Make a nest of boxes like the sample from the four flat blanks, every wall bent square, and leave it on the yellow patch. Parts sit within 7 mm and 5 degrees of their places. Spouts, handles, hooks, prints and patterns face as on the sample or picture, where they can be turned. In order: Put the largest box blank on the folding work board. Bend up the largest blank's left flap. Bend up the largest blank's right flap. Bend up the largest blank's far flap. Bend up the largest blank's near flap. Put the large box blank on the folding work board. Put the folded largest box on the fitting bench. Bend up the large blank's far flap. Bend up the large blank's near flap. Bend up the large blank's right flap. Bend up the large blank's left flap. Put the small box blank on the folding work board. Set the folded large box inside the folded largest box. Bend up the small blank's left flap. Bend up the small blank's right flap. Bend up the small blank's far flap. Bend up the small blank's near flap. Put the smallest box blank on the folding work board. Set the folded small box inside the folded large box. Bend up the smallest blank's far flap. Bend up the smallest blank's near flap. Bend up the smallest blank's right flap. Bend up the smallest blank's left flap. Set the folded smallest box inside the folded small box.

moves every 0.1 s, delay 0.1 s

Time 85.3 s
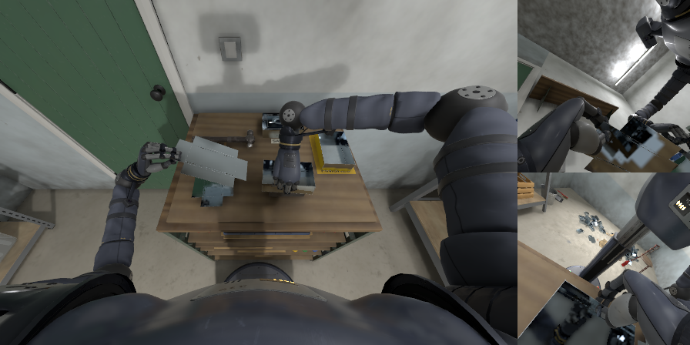C557 R524622317500600500490500400000t515538624i523551625m506552624r490541564l479539558e588550310 L438603331598503519497600499000t515458622i523446625m507447625r490457556l478458551e409625250 E500556

R516478523500518500500m500489494r500500497l501501497
R523484533500525500500i498487494
R526492540500529500500r500500497 Li496520490m497523484
R527497543500531500500r500500497l500500498
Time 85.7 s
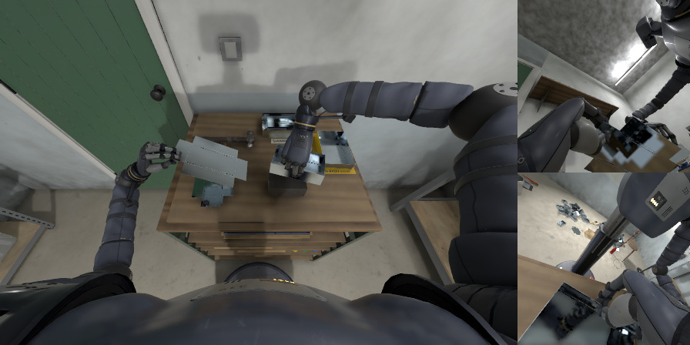C557 R531615328500600499462499408000t515538624i523550625m509551624r490541560l479540554e595547307 L438603331598503519497600499000t515458622i523446625m507447625r490457556l478458551e409625250 E500556

R527500542500531500500
R527500541501531500500
R528500542501531499500t504527487i496489495r499501498l500501499 Lt502470484i495518490
R528501542501531499500
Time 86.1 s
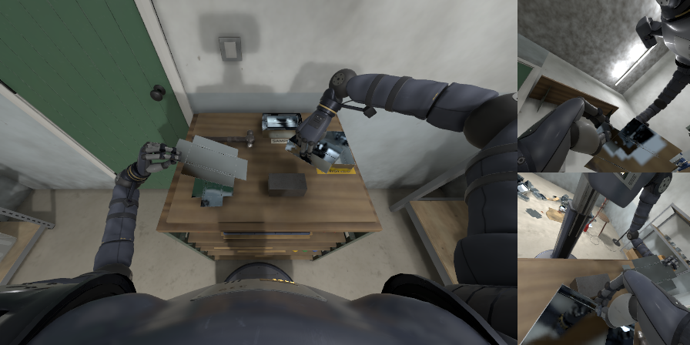C557 R543615346500600499424499435000t515538624i524550625m509551624r490541558l479540553e601548303 L438603331598503519497600499000t515458623i524447625m507447625r490457556l478458551e409625250 E500556

R527503542501531500500
R527506542501531500500r500501499l500501499 Lt503471485i496520490m497523483
R526509541501531499500
R523509537501527499500
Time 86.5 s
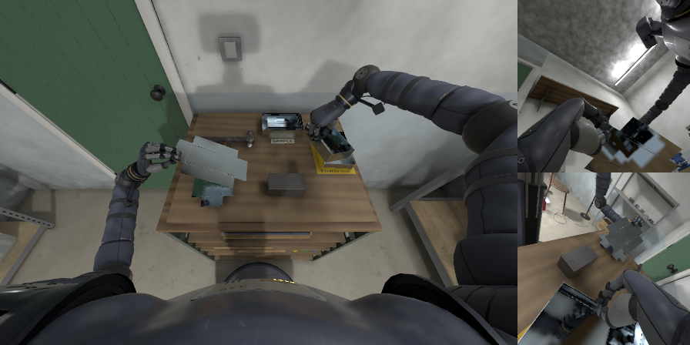C557 R555617365500600499403499477000t515538624i522551625m509551624r490542556l478541551e603551302 L438603331598503519497600499000t515458623i524447625m507447625r490457556l478458551e409625250 E500556

R518507530501522500500 Li495518491
R510504517501513500500
R503501505
Li497520489
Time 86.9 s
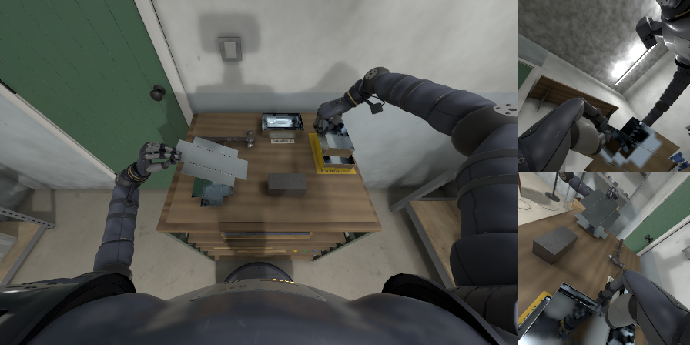C557 R562620375499600500400499504000t515538624i522551625m509551624r490542556l478542551e601554303 L438603331598503519497600499000t515458623i521446625m507448625r490457556l478458551e409625250 E500556

hold
Rm496488494r500501499
hold
R503500499500501498500m499489495 L509499498i496519490
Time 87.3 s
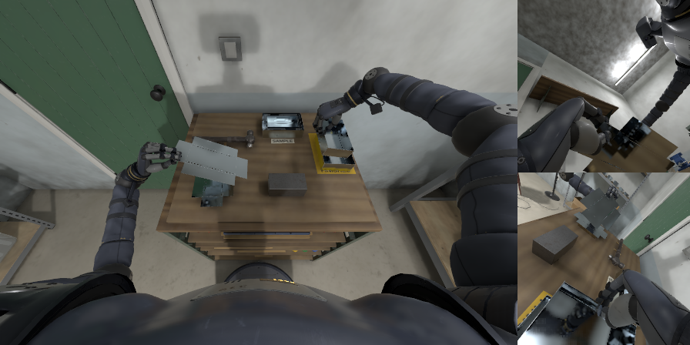C557 R562620375500600500400500503000t515538624i522551625m504551624r490542556l478542551e601554303 L438603331598503519497600499000t515459623i523447625m507448625r490457556l478458551e409625250 E500556

R509501497500503496500i498487494m503495497 L526496496
R513504495499503495500 L543494494500499500500
R514506495499503495500m500492496e505494497 L553493493e522511487
R510510497500502496500 L556493493500499499500e523510487
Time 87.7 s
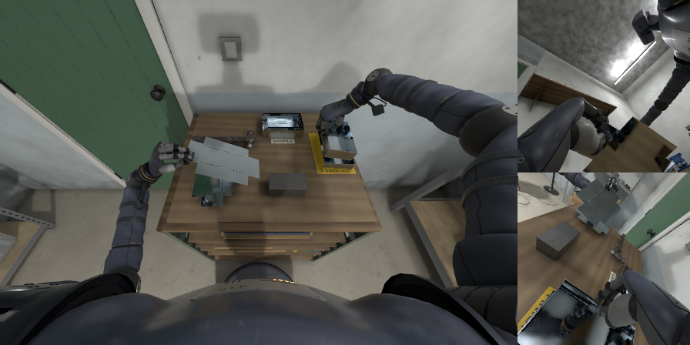C557 R566621374505600499400505507000t516539624i524551625m505552624r490543556l478542551e603553302 L451601329598504520496600499000t515459623i523446625m507448625r490457556l478458551e414627247 E500556

R504512499500501498500 L556493493500499499500
R500514499i497488495m499490495 L555493493
R499515500 L555493493500498500500e519506492
R500515500 L556494493e509503494
